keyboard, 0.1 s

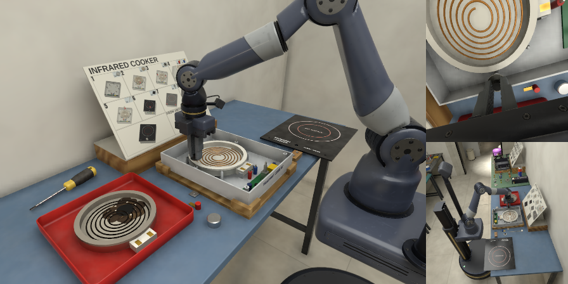R -51 377 671, 0 100 -1, 78 -1 -63, 14. Base. Camera 466, 0 45 89, 100 0 0

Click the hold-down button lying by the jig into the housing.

> x14
